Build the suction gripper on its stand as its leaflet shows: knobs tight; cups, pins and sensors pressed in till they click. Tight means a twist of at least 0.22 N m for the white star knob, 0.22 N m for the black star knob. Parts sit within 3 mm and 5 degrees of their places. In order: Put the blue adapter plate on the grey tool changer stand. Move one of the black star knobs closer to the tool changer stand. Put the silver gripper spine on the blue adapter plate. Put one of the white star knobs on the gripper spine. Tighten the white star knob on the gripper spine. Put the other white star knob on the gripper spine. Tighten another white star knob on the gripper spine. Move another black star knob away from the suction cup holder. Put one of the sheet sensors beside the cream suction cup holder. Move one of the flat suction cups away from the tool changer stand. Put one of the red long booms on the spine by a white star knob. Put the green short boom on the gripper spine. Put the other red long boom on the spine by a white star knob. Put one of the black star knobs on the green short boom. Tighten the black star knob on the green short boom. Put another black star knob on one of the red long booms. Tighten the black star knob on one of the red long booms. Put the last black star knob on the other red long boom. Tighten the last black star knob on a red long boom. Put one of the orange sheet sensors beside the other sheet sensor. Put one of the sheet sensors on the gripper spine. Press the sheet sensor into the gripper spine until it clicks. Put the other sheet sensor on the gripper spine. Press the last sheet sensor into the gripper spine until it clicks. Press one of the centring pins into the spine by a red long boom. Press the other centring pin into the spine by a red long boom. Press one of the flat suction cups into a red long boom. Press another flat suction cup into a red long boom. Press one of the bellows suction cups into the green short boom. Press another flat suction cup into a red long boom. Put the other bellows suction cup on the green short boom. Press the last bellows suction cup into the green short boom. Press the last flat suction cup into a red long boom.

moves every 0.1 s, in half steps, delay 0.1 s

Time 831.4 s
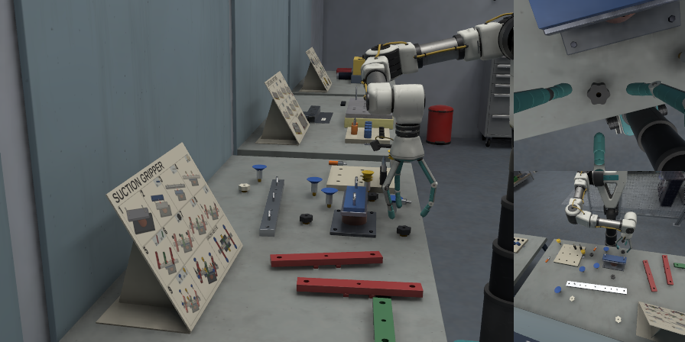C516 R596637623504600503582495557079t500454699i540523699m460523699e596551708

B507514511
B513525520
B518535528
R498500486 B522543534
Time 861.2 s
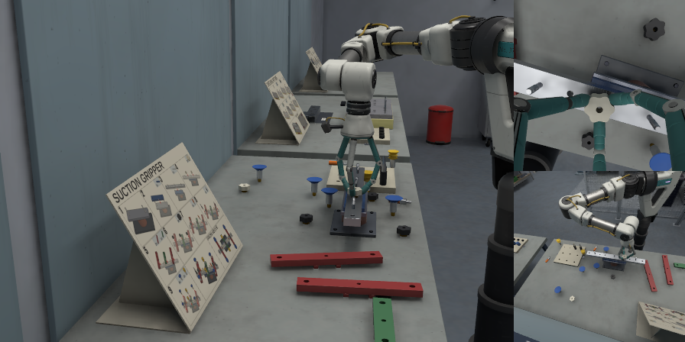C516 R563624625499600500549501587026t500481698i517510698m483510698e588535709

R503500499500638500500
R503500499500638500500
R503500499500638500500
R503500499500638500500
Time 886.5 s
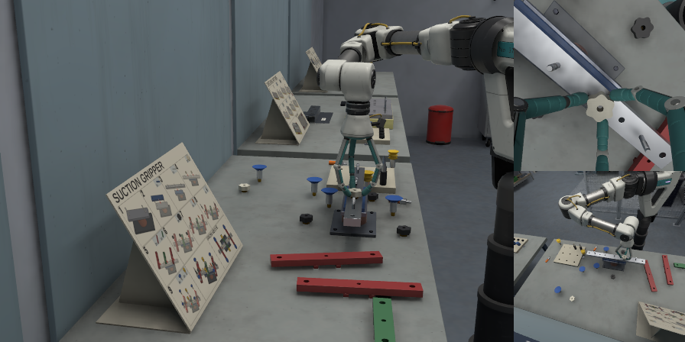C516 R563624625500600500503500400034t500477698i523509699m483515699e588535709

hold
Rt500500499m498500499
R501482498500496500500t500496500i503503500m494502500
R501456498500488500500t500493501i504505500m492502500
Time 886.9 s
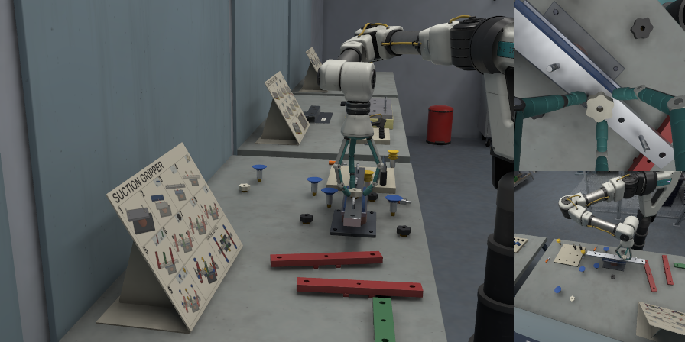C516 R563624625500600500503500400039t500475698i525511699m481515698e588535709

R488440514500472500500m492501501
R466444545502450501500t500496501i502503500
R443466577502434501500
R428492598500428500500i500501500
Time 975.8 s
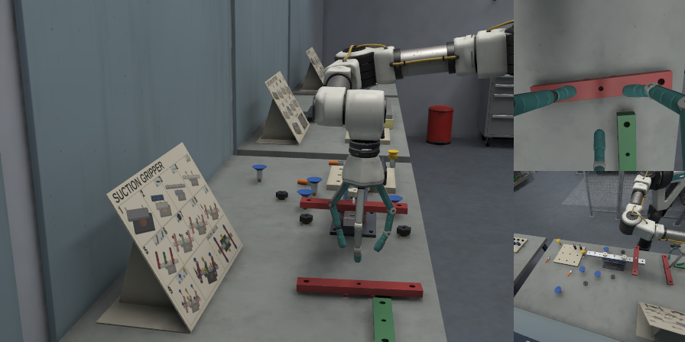C516 R553629538500600502575502434068t500460699i535520700m465520699e562546623

R532526371497446501500
R532528375497448501500
R530530383497450501500
R525532407497456501500
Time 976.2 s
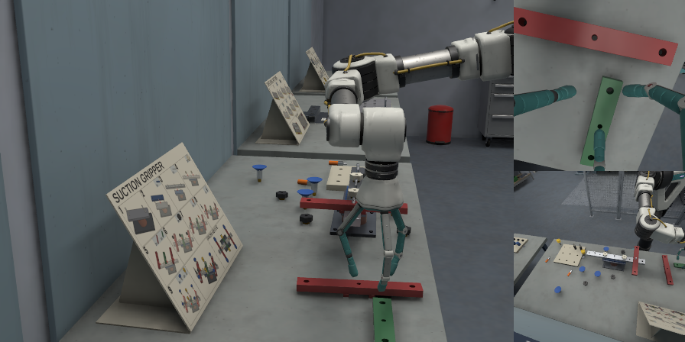C516 R557634516500600502592501461068t500460699i535520700m465520699e559550603

R517530435497464501500
R509520464497478501500
R505510485
hold
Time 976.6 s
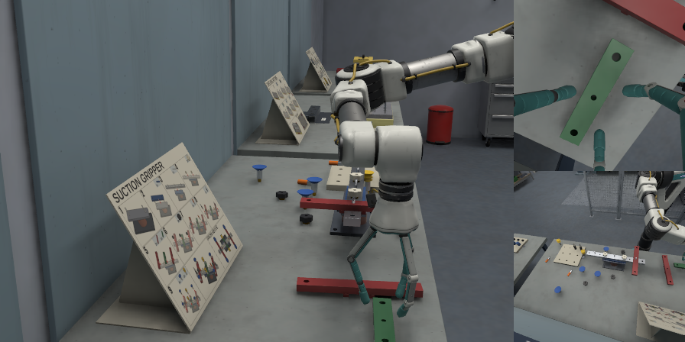C516 R561639503500600501598500482068t500460699i535520700m465520699e559553591

hold
R503498499
hold
R501510498t500497500i502502500m497501500
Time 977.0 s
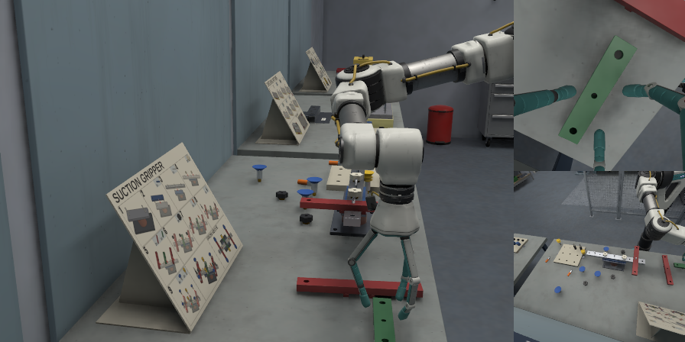C516 R561640503500600500599500484068t500460699i535520700m465520699e559553591

R502530496
R502548496
R504554497
R501544498
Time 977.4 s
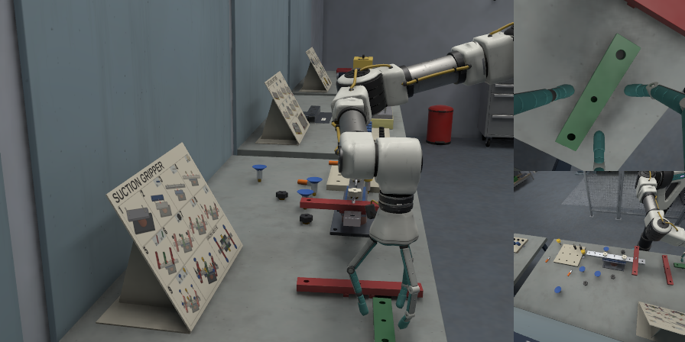C516 R561645503500600500599500483073t500457699i537522700m462521699e560555590

R503526499
hold
hold
hold
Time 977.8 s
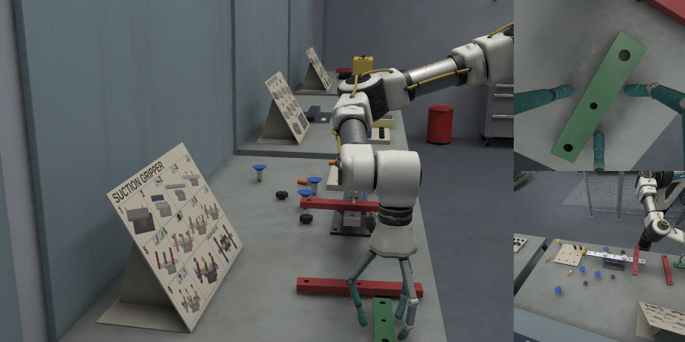C516 R561650503500600500599500483074t500457699i537522700m462521699e561558589

Rt500503500i497498500m503499500
Rt500508500i493495500m507496500
Rt500512500i489494500m510494500
Rt500512500i489494500m510494500
Rt500512500i489494500m510494500
Rt500499500i490494500m510494500
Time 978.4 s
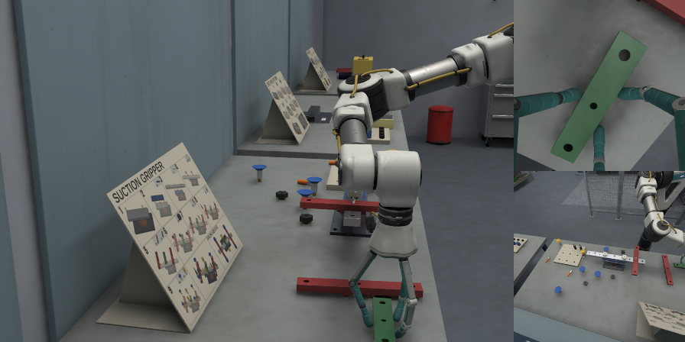C516 R561650503500600500599500483051t500468700i527516700m472516699e561558589

Rt500505498i495496498m505497498
Rt500516495i486489494m513490495
Rt500528492i479484490m520485491
Rt500529492i477482490m522483491
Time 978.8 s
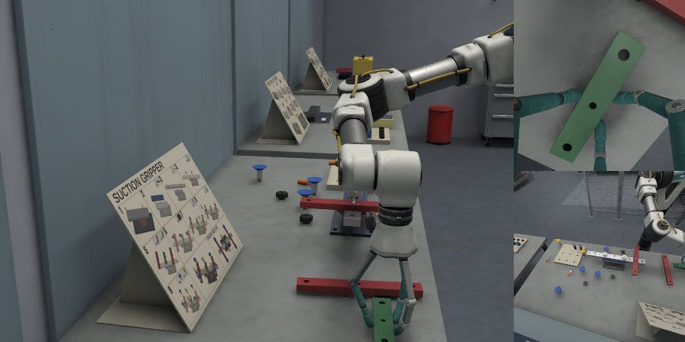C516 R560650503500600500599500483040t500469699i519514699m480514698e561558589

R503494499t500529491i485481492m515482492
R503476499t500526492i492480494m508481494e496482500
R503456499i495479494m505480495
R503446499i496478495m504480496
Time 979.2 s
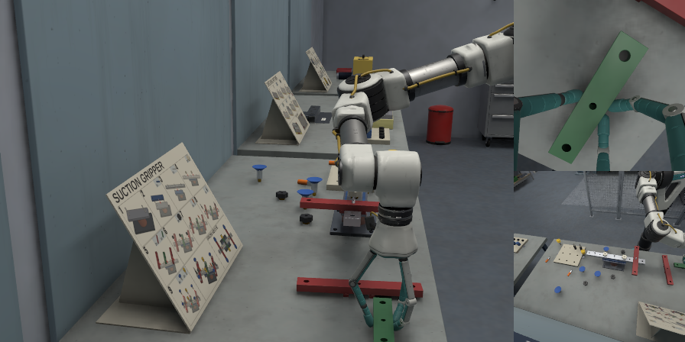C516 R561649503500600500599500483029t500470699i509513696m490512696e561558590

R503448499
R503464499i498479495m502481496
hold
R504490497t500529492i499478496m500480496
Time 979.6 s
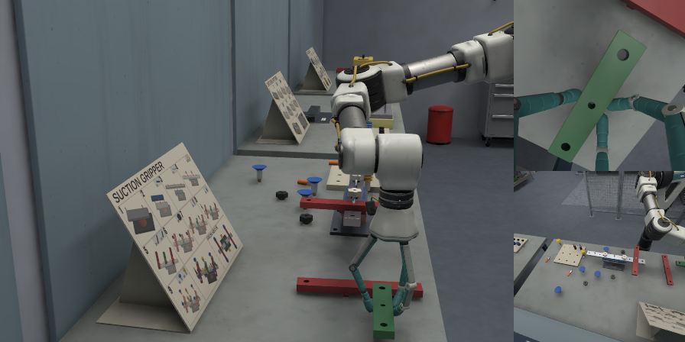C516 R560641503499600500599501483029t500468699i510511696m489511696e559553590

Ri500478496m499480496
Ri501478496
hold
R503482499500496500500
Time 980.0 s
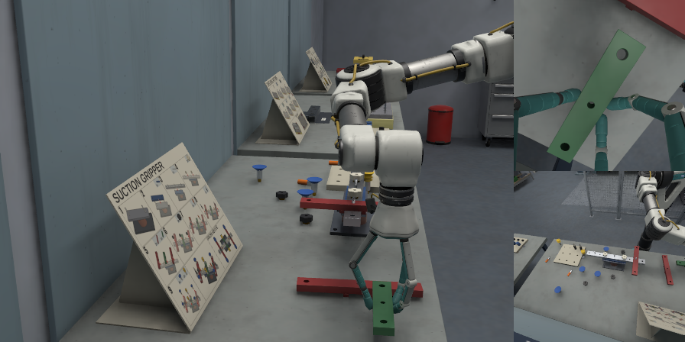C516 R561640503500600500599500483029t500467699i510510696m489510696e559553590

R502452501500488500500
R503418513500478500500
R504390531502466501500t500530491m498480497
R508388560500460500500
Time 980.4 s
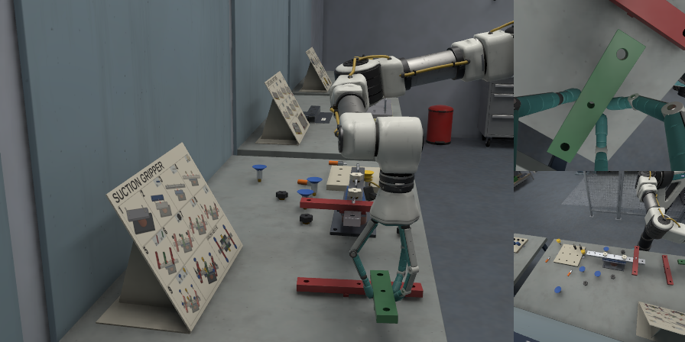C516 R561632504500600500600500491029t500467699i510510696m489510696e559550591

R511402593500456500500
R513430619500456500500
R514456635500458500500
R515474642502462501500
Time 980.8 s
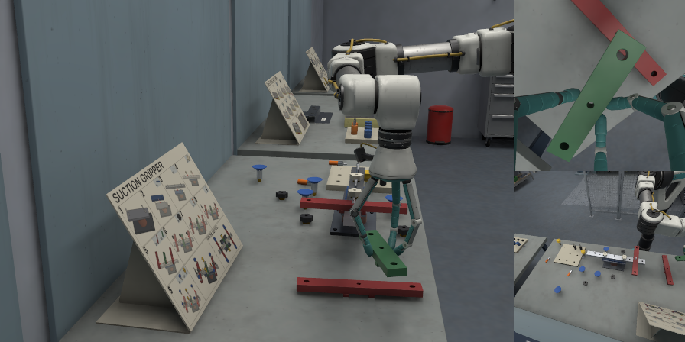C516 R562618519499600499599501516029t500467699i510510696m488509696e558541605

R516484645503464499500
R516486645503464499500
R514486644501464498500e562482648
R515484642500464500500i502479496
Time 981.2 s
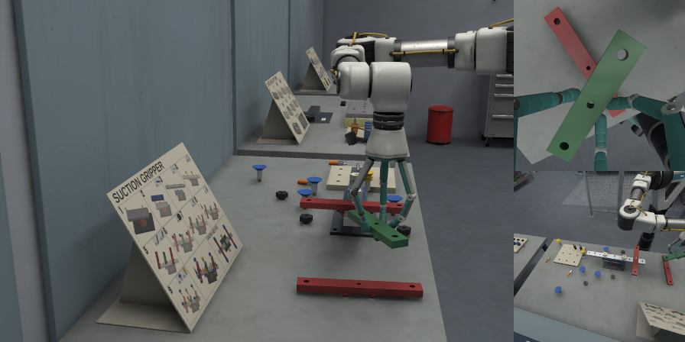C516 R564615544499600499593501537029t500467699i510510696m488509696e563538629

R517484643500464500500
R517484643502464501500
R516486645502464501500
R514486644502464501500
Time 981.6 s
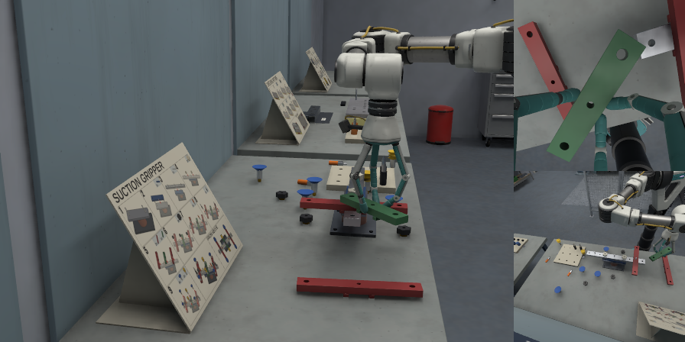C516 R566613568499600499583501555029t500467699i510510696m488509696e577536654

R514486644502464501500
R517486643503464499500
R517486643501462498500
R517486643500462500500
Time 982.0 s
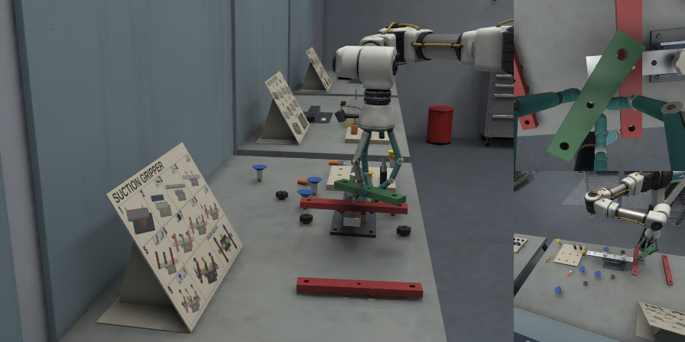C516 R568612593499600499570501572029t500467699i510510696m488509696e597534674

R514486644500464500500
R514484644502464501500t500532490
R514484644502464501500
R515486642502464501500
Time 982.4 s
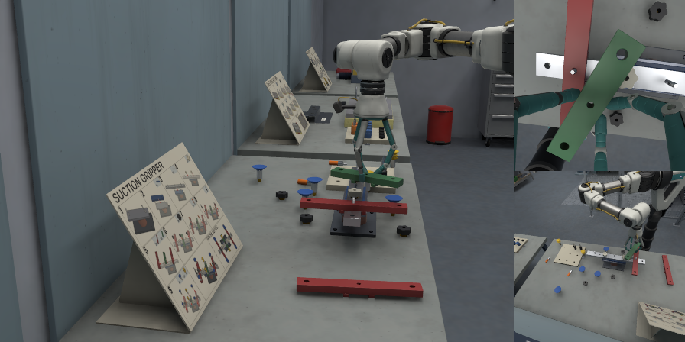C516 R570610617499600499553502585029t500467699i510510696m488509696e622532686

R516488641502464501500
R514496635502462501500e617500517
R513508625502462501500i502480497e598506510
R512524600500464500500
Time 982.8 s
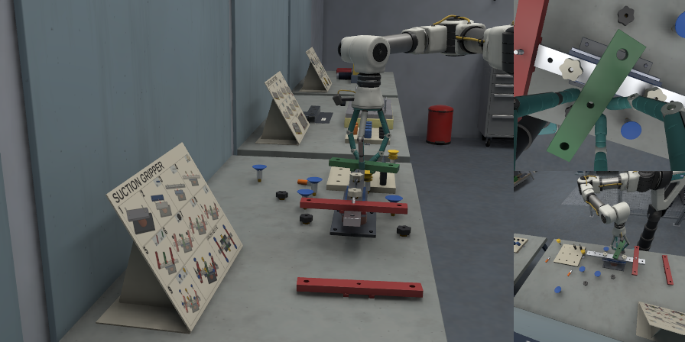C516 R572609641499600499534501594029t500467699i510510696m488509696e644530691

R508538567500470500500
R507538535502480501500
R503524513
hold
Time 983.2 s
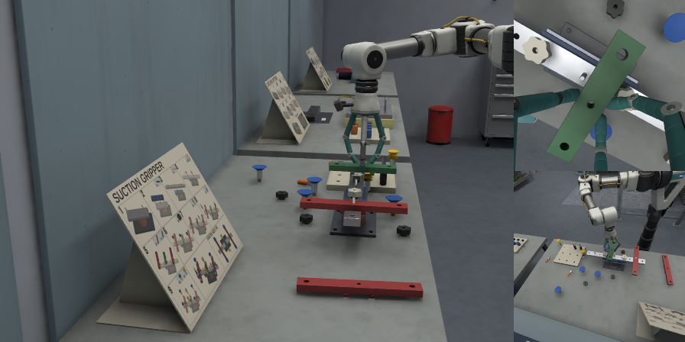C516 R573615653499600499519501598029t500467699i510510697m488509696e653531691

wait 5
R502496496
hold
R502496496498498499500
hold
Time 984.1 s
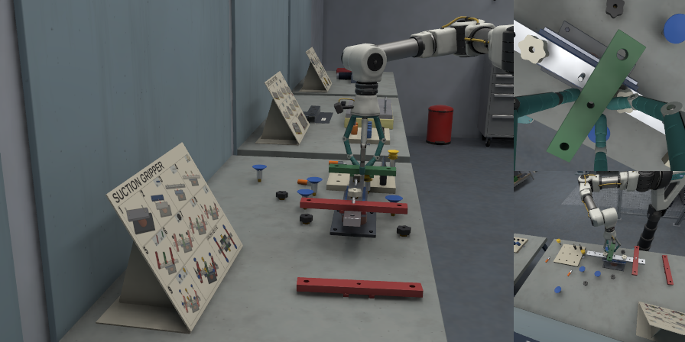C516 R572616653499600499518501598029t500467699i510510697m488509696e653531692

hold
hold
R490498484
R479500471
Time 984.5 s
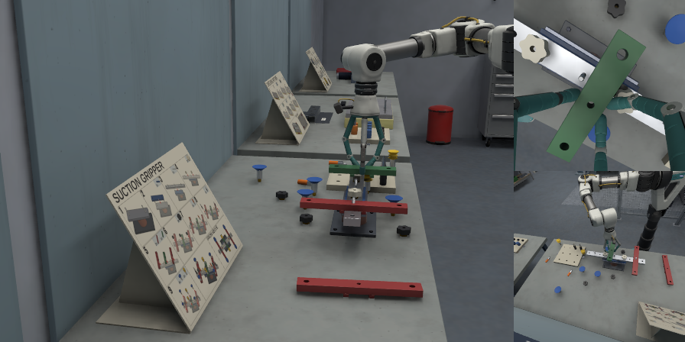C516 R572616652499600499517502598029t500467699i510510697m488509696e653531692

R471502465
R473502466
R482502478497502501500
R493504487
